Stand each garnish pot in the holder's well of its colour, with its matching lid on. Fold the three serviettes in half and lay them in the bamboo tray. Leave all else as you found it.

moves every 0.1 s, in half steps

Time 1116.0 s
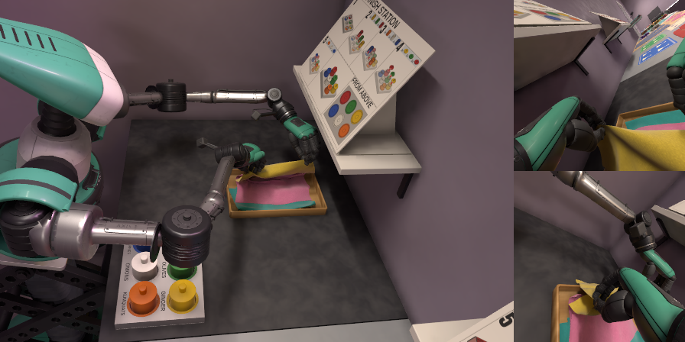C539 R511707501511597522543476587000t516547621i522557625m504558624r487554622l473556609e480658388 L555699505530588464444547568000t514455622i521444626m504444624r487448622l473446609e447674545

R503502467 L502500469502498501500
R503502472 L503498472502498501500
R501502482 L502498480
R500500493
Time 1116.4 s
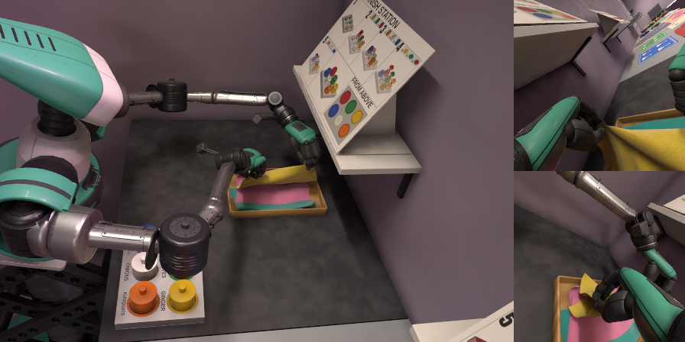C539 R512708497511597522543476587000t516547621i522557625m504558624r487554622l473556609e479658382 L556699500529589465443546569000t514455622i521444626m504444624r487448621l473446609e447673545

hold
hold
hold
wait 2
R500500500 L499504509502500501500
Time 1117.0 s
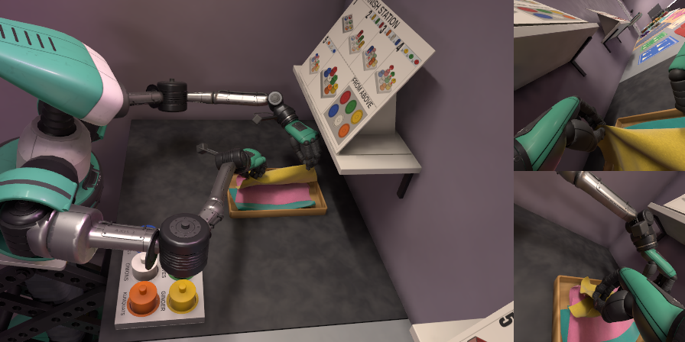C539 R512708496511597521543476587000t516547621i522557625m504558624r487554622l473556609e479658382 L556699500529589465443546569000t514455622i521444626m504444624r487448621l473446609e447673545

R499502497 L498508520502500504500
R500504496 L497510521504500505500
L496508519
R499502497 L496508519503500502500
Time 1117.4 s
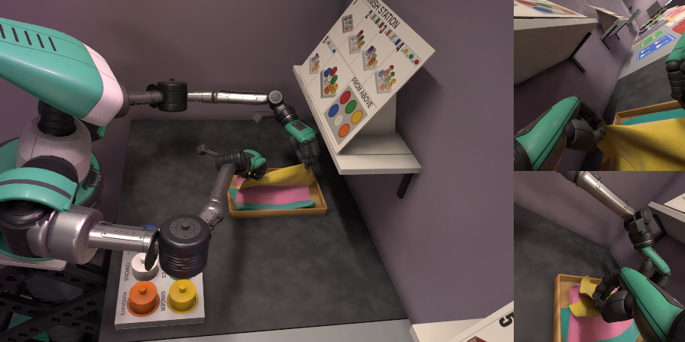C539 R512708496511597521543476587000t516547621i522557625m504558624r487554622l473556609e479658382 L555701504527590467442543570000t514455622i521444626m504444624r487448622l473446609e447672545

R499502497 L498506520
R500502496 L499504518502500501500
R500502496 L498504515502500501500
L498504515
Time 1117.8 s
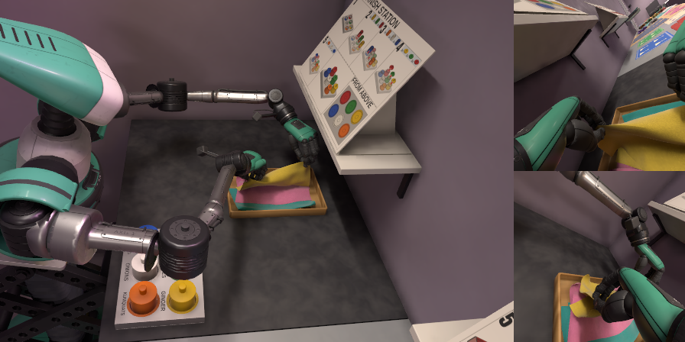C539 R512709495511597521543476587000t516547621i522557625m504558624r487554622l473556609e479659381 L555702508526591468442541570000t514455622i521444626m504444624r487448621l473446609e447672545

R499500497 L496504514502500501500
L498502508
hold
L500498500
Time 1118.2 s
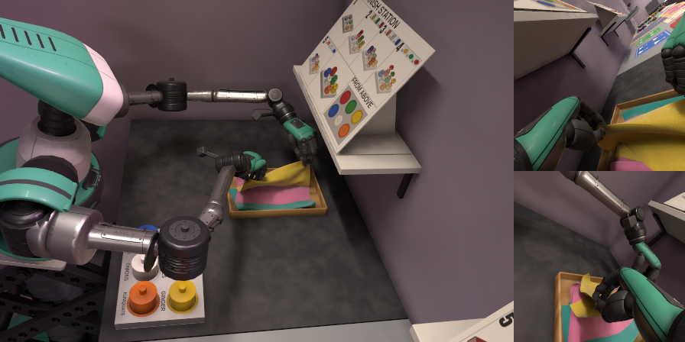C539 R512709495511597521543476587000t516547621i522557625m504558624r487554622l473556609e479659381 L555703510526591469442541570000t514455622i521444626m504444624r487448622l473446609e447672545

hold
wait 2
R499502495 L500506500502500501500
R500504493499500502500 L501514498504500505500
R500506488 L500518496506500506500
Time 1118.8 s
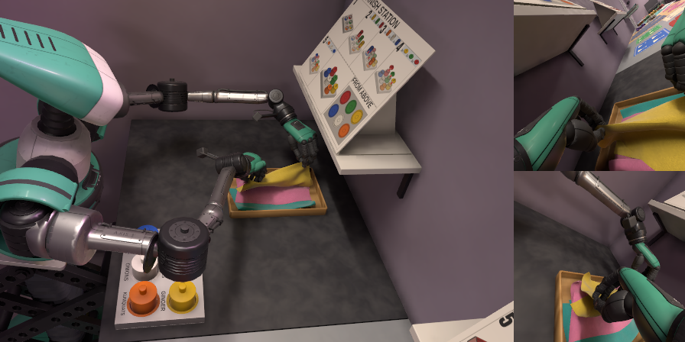C539 R512710494510597521543477587000t516547621i522557625m504558624r487554622l473556609e479659380 L555705510524592470441538571000t514455622i521444626m504444624r487448622l473446609e448672544

R500506488497500501500 L500516496507500504500
R499506486497500501500 L500516493507500504500
R499506486 L500516488504500505500
R501508482497500501500 L502518485504500505500
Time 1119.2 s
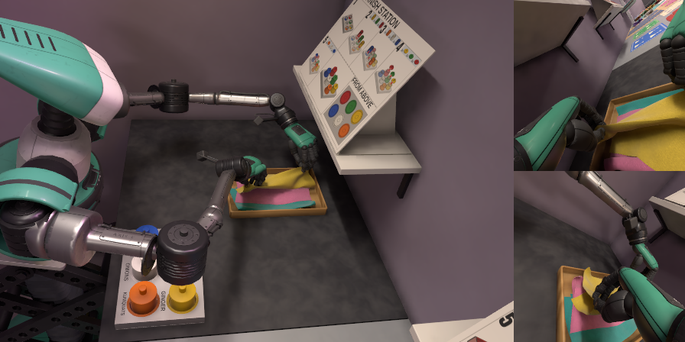C539 R512711491510598520543478587000t516547621i522557625m504558624r487554622l473556609e479659378 L555708508521594474440534572000t514455622i521444626m504444624r487448622l473446609e449672543

R501510479 L501518482505500503500
R501510479497500501500 L501516482505500503500
R500510481 L501516482505500503500
R501508479497500501500 L501514479505500503500
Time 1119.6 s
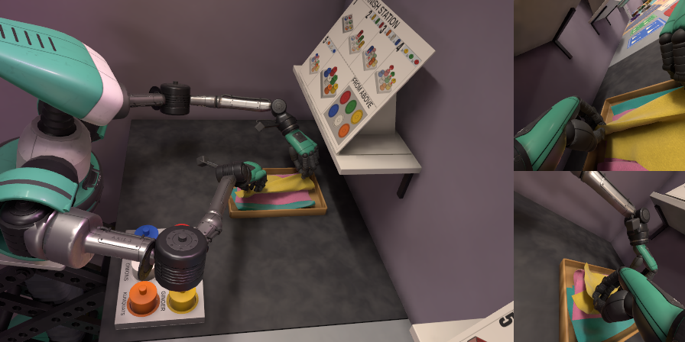C539 R512713487510598518543480588000t516547621i522557625m504558624r487555622l473556609e479659375 L555712505519596478439529574000t514455622i521444626m504444624r487448622l473446609e450673541

R499508478 L502510478503500502500
R499504486499500502500 L501506487
L500502496
hold
